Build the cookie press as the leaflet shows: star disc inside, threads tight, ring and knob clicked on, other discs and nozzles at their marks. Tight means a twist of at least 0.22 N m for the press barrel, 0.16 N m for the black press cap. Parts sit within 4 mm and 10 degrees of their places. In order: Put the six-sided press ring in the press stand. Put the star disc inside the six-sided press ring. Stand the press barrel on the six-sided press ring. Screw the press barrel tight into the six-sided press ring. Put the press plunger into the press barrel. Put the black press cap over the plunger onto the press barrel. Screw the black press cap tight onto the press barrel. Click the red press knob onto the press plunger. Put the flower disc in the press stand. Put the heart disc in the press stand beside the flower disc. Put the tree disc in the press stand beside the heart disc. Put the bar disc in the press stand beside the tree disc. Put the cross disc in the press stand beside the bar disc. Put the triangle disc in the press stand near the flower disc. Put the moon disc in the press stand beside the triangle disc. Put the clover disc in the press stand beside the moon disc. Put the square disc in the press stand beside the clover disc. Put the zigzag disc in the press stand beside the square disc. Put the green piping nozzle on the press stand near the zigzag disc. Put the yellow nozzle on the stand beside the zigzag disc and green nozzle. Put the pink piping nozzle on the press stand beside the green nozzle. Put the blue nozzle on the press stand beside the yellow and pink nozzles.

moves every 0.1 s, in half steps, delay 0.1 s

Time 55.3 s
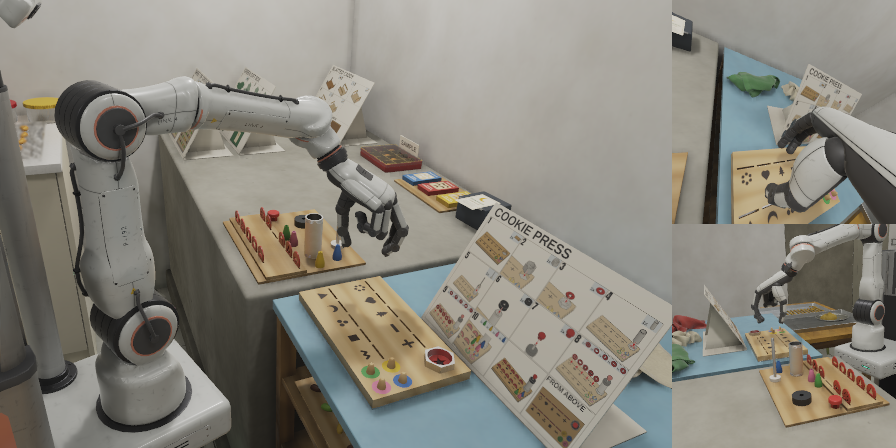C526 R522635515501600499598499480068t521522677i534611678m509611678r486557594l470555584e420555442

R444502589501488502500
R445502591502486504500
R446502590502486504500
R446500588503488503500
R446500588503488503500
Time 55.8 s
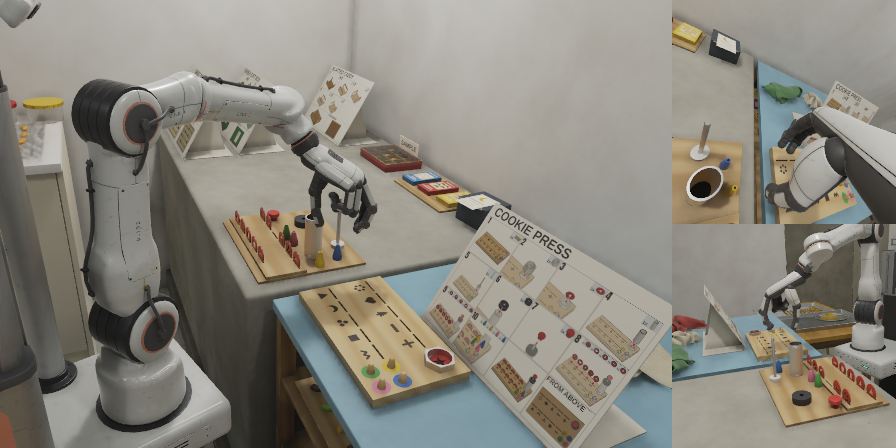C526 R507636540501600498600499492068t521522677i534611678m509611678r486557594l470555584e424555450

R448500585503488503500
R452502579503488503500
R467510552501492502500
R482516528501496502500
R492512512
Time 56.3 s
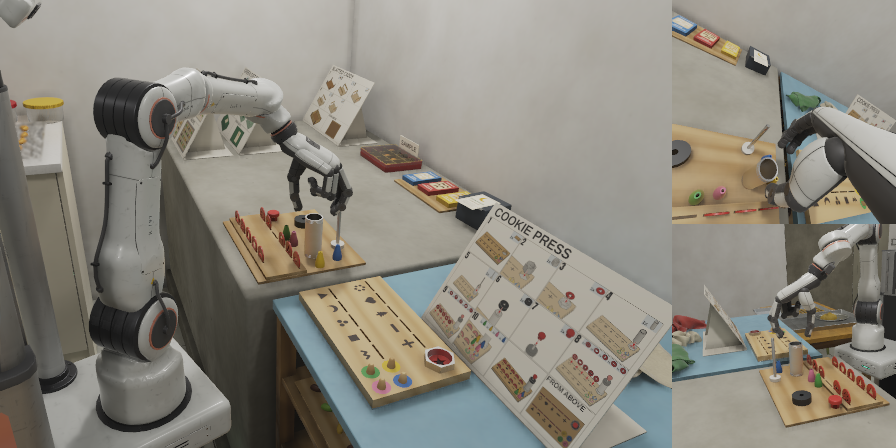C526 R495637559500600498600500500068t521522677i534611678m509611678r486557594l470555584e426556459

R498502501503498501500
R501498497
hold
hold
hold
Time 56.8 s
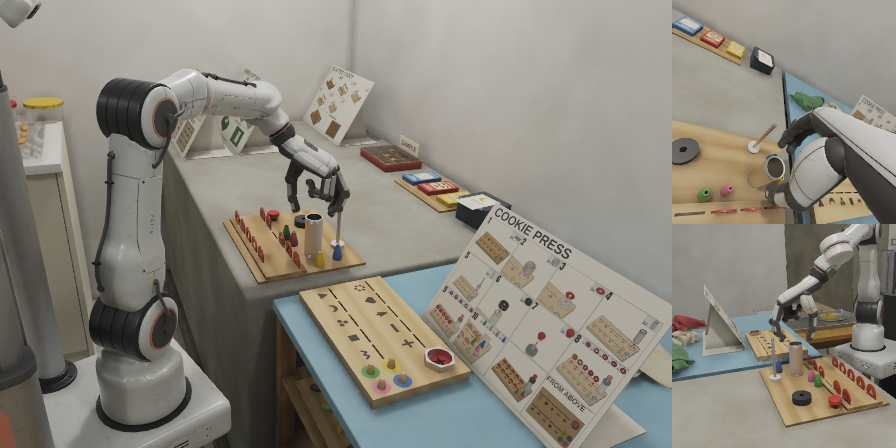C526 R495638561500600499600500501068t521522677i534611678m509611678r486557594l470555584e426556459

hold
hold
R500498496
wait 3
R501520497t500506500i500494500m500495500
R501542497
R500548496i500494500m500495500
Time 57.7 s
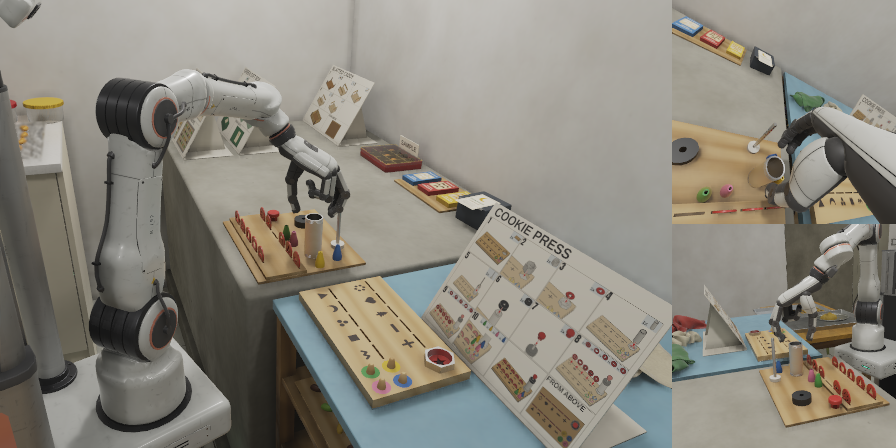C526 R495641560500600499600500501062t522525677i534608678m509609678r486557594l470555584e427557460

R499536498t500505500i500494500m500495500
R499522498i500494500m500495500
R499508498t500504500i500494500m500495500
Rt500505500i500494500m500495500
R501500497t500505500i500494500m500495500
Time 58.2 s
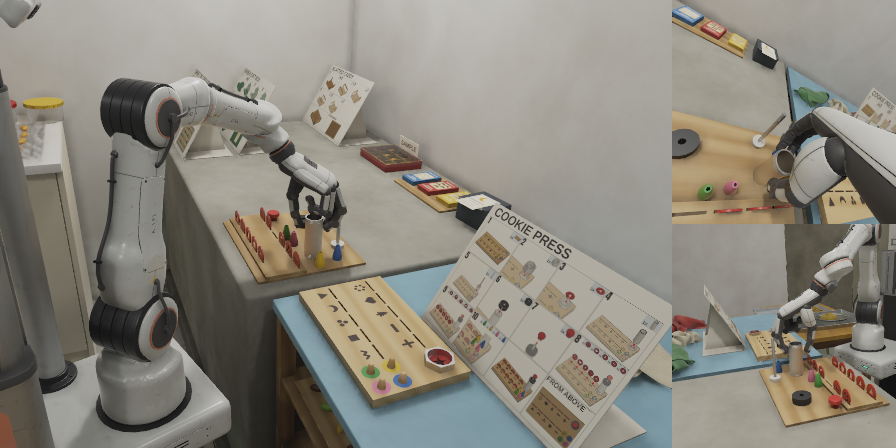C526 R495649560500600499600500501047t522531677i534599678m509601678r486557594l470555584e427557461

Rt500505500i500494500m500495500
Rt500501500i500499500m500495500
R498498496m500494499
Rt500506499i500495499m500498499
Rt500514497i499492498m500497498r500501497l500501497
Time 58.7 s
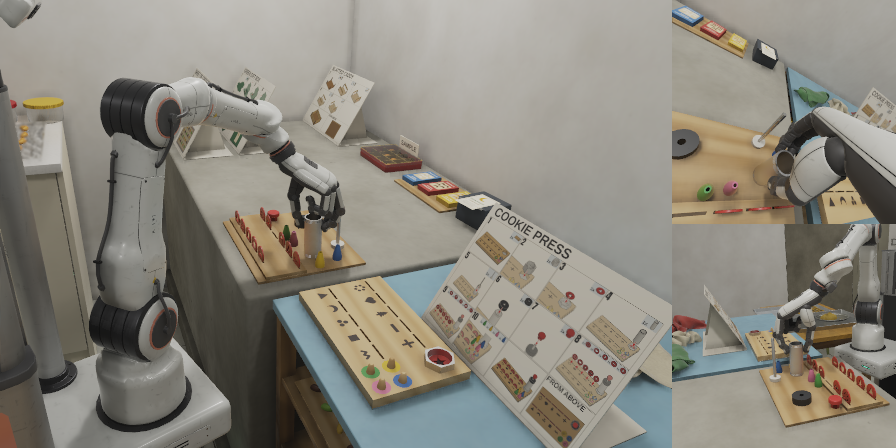C526 R495649560500600499600500501041t522533677i534595679m509594678r486557594l470555584e427557461

R499496498t501517496i499491498m500496498r500500496l501500496
R501484497m500494498r500500496l501501496
R501472497i499491498r500500496l501501496
R501464497r500500496
R499464498t502516497i498490498m499493498r500501496l500501497
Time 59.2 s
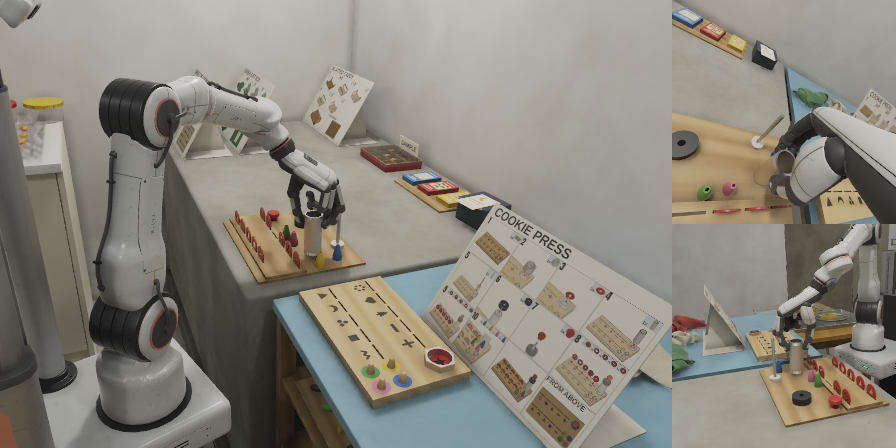C526 R495645560500600499600500501038t521536677i534594679m509595678r486557588l470557579e427557459

R500476500t503518496i498489497m499492497r500501496l500501497
Rt503520495i498488497m499491497r500501496l500501497
Rr500501496l500501497
Rr500501497l500501497
Rr499501497l500501498
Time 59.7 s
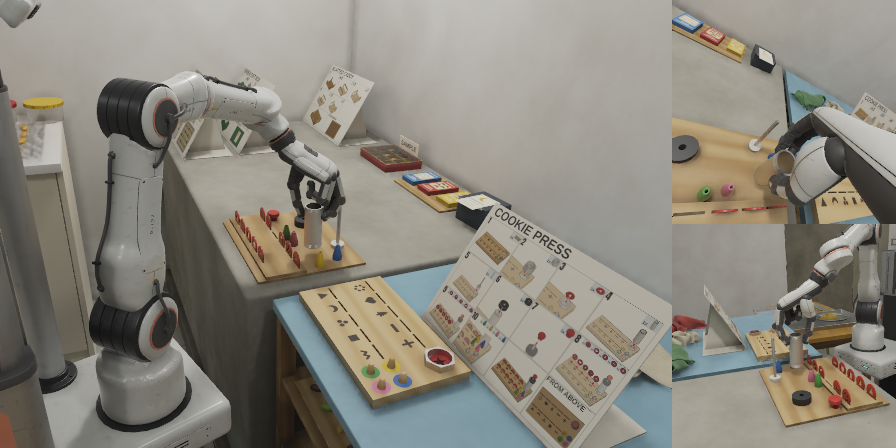C526 R495641560500600499600500501037t521536677i534594679m508595677r486559582l469558574e426556459

hold
R500494496r499502499
R506480489500496500500
R515464480500492500500
R531448462503484501500
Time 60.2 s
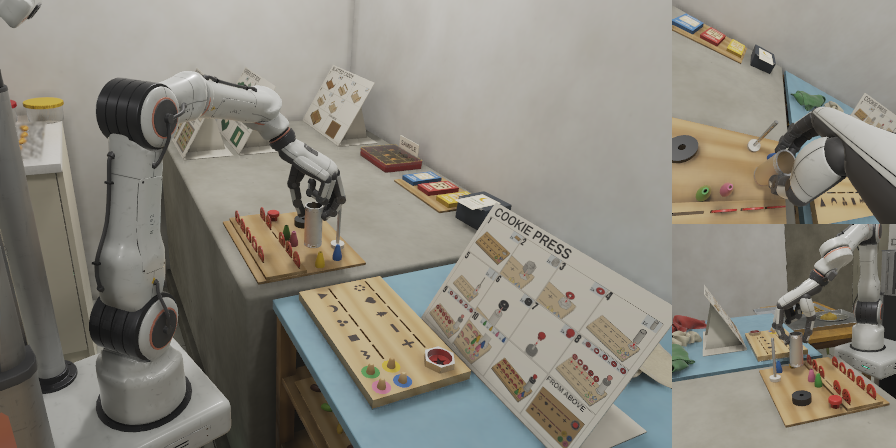C526 R496639559500600499600500503037t521536677i534594679m508595677r485560580l469559572e426556457

R544438443503476501500
R554432431500470500500
R556432431500470500500
R557434428502468499500
R557438428501468497500
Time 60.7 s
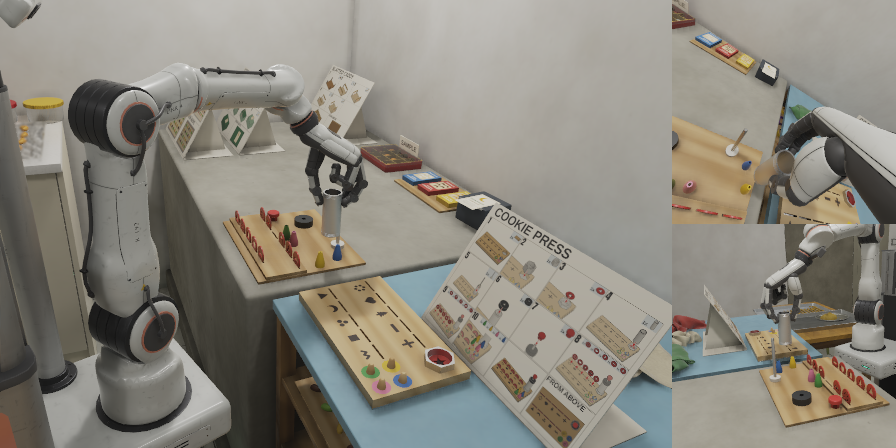C526 R509622543498600500596502528037t521536677i534594679m508595677r485560580l469559572e420555443

R557450428501464497500
R556464431499462498500
R553476434499462498500
R549484438501464497500
R545494440502464499500
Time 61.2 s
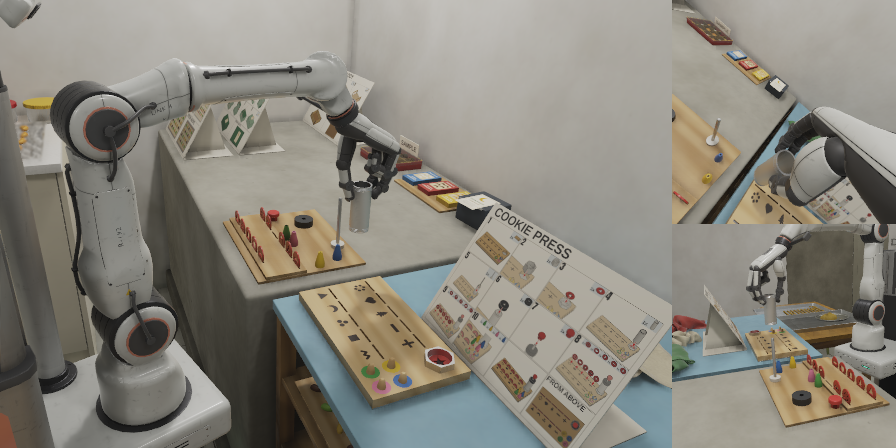C526 R524612525499600500580501560037t521536677i534594679m508595677r485560580l469559572e417555441

R544498438500462500500
R544500436499460498500
R542500433499458498500
R541500426500454500500
R539500421498452501500
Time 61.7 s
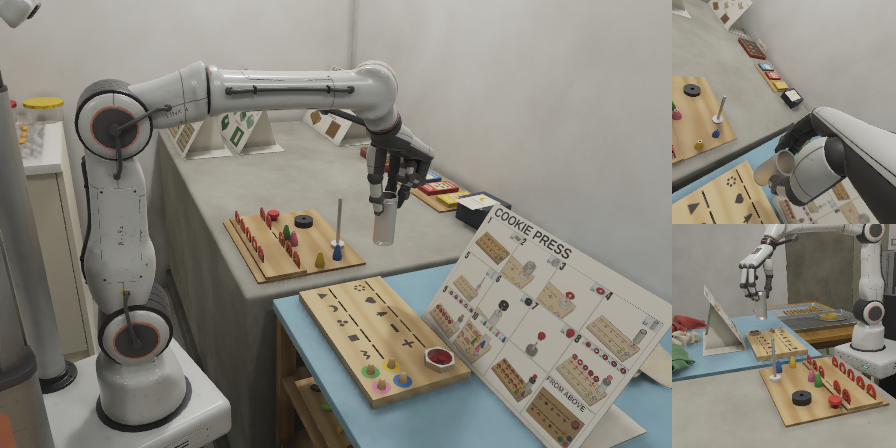C526 R536612508500600500552500585037t521536677i534594679m508595677r485560580l469559572e427555445

R538502415498450501500
R536508409499448503500
R539520403499446503500
R539536403497450503500
R535550407495458504500
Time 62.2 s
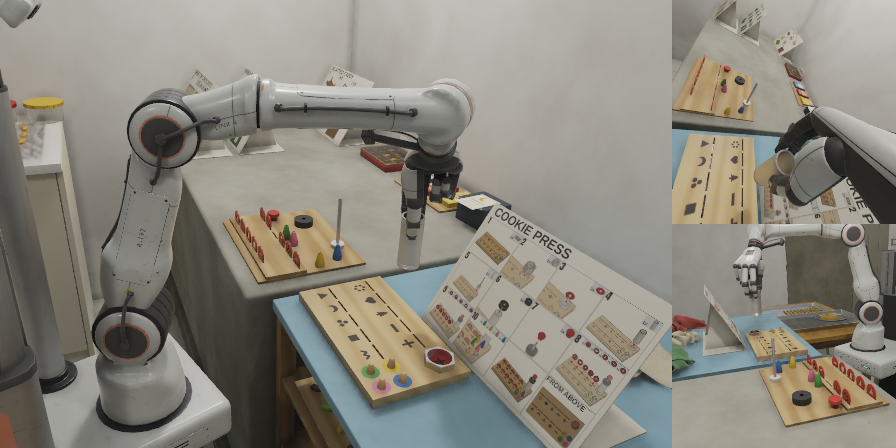C526 R547614483501600501506499600037t521536677i534594679m508595677r485560580l469559572e449560444

R533560413495464504500
R532566415496468502500
R532568420496470502500
R527564424495470502500
R521558440495476502500
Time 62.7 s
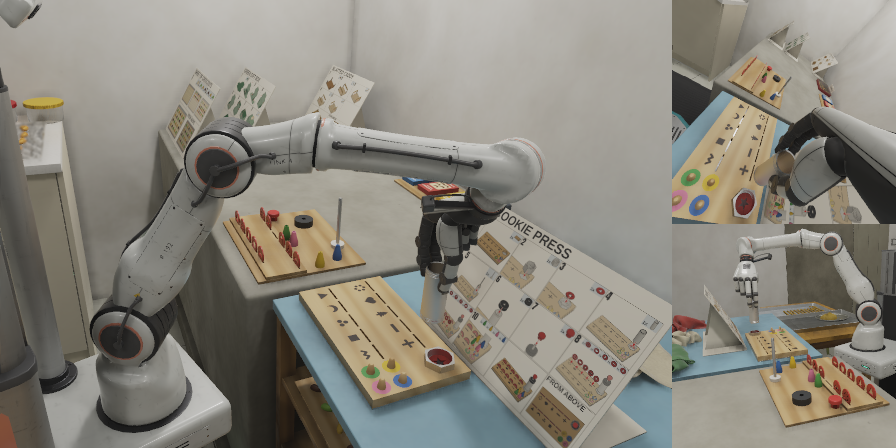C526 R557631460501600501473499596037t521536677i534594679m508595677r485560580l469559572e469569438

R512548464496486502500
R502532486496494502500
R498512496
Rt503520496i498487497m501492498r500501499
hold
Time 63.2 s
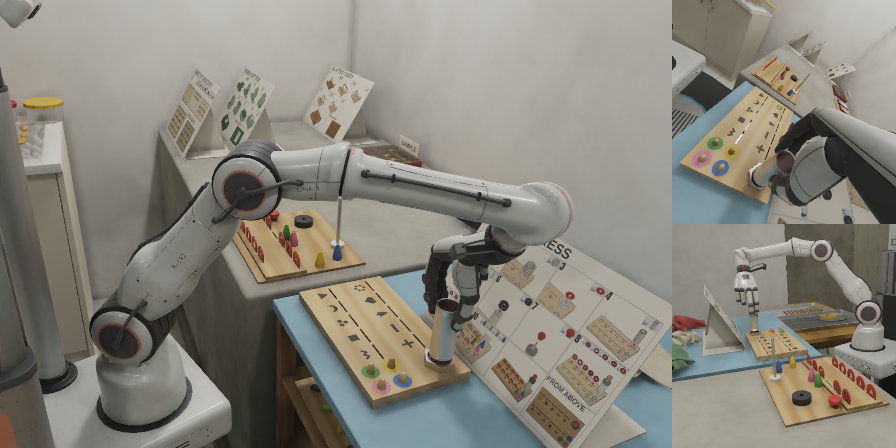C526 R559640453500600500465500594037t521536677i534594679m508595677r485560580l469559572e473572437

hold
hold
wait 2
R496498502
R495498502
R495498502500498500500
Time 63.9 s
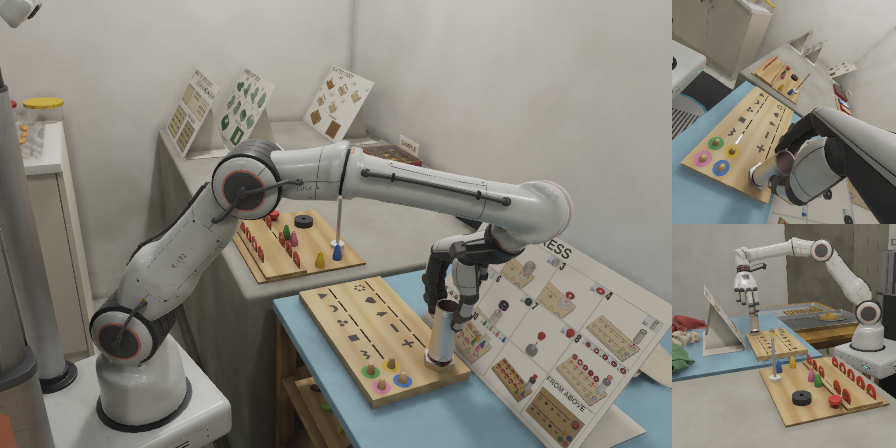C526 R559640453500600499465501594037t521536677i534594679m509595678r486561579l469559572e473572437

hold
R498498501
Rt504520495m499492497
R497500503497500499500
R497502508491500495500
